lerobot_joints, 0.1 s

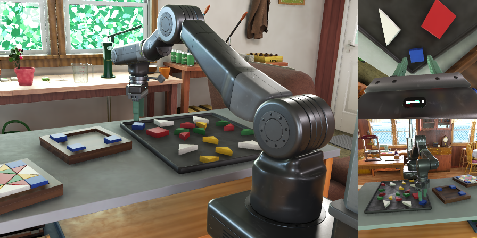R joints -7 71 29 0 80 -46, 800 20 920, -1 1 -100, -79 61 1, 53. Torso joints 496. Base. Camera -445 548 1278, 84 -47 -26, -48 -87 2
{"j1.pos": -6.5, "j2.pos": 71.3, "j3.pos": 29.3, "j4.pos": 0.3, "j5.pos": 79.5, "j6.pos": -45.7, "grip.pos": 48, "t1.pos": 496.1, "forward.pos": 0.0, "left.pos": 0.0, "turn_left.pos": 0.0}

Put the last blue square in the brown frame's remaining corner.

{"j1.pos": -6.4, "j2.pos": 71.6, "j3.pos": 29.7, "j4.pos": -0.1, "j5.pos": 78.7, "j6.pos": -47.7, "grip.pos": 48, "t1.pos": 496.1, "forward.pos": 0.0, "left.pos": 0.0, "turn_left.pos": 0.0}
